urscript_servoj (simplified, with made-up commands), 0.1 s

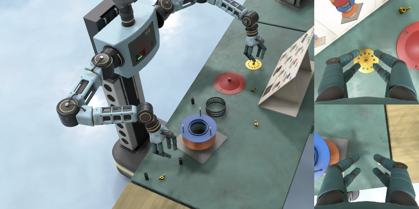R joints 81 85 -87 123 -110 67 -47, 468 -343 951, 41 -1 -91, -1 -100 0, 30, tips 18 -23 131, 19 23 131, -19 23 131, -19 -23 131. L joints 54 79 -68 88 -87 58 -115, 502 446 867, 29 -17 -94, -50 -86 0, 30, tips 19 23 131, 19 -23 131, -19 -23 131, -19 23 131. Torso joints 698. Base. Camera 1097 -1034 2292, -46 49 -74, 81 57 -13
right: servoj([1.4094, 1.4901, -1.5152, 2.1540, -1.9246, 1.1712, -0.8266])
right: rq_move(187)
right: set_thumb([0.018, -0.023, 0.131])
right: set_index([0.019, 0.023, 0.131])
right: set_middle([-0.019, 0.023, 0.131])
right: set_ring([-0.019, -0.023, 0.131])
left: servoj([0.9467, 1.3782, -1.1858, 1.5365, -1.5265, 1.0200, -2.0064])
left: rq_move(186)
left: set_thumb([0.019, 0.023, 0.131])
left: set_index([0.019, -0.023, 0.131])
left: set_middle([-0.019, -0.023, 0.131])
left: set_ring([-0.019, 0.023, 0.131])
set_torso([0.698])
set_base([0.000, 0.000, 0.0000])

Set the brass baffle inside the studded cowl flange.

right: rq_move(185)
right: set_thumb([0.019, -0.023, 0.131])
right: set_index([0.019, 0.024, 0.131])
left: servoj([0.9451, 1.3755, -1.1869, 1.5335, -1.5283, 1.0165, -2.0064])
left: rq_move(187)
